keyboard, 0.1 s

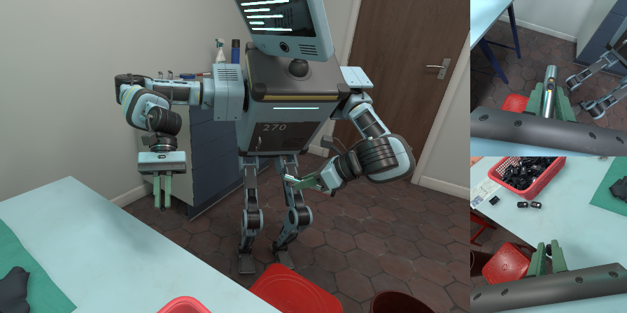R -161 374 501, 9 74 -67, -99 0 -13, 12. L 197 379 612, -63 64 43, 56 0 83, 23. Camera 1222, 1 44 90, 100 -3 0

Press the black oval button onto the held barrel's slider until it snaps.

R> d17 r10 w13 q3 x12 L> x23
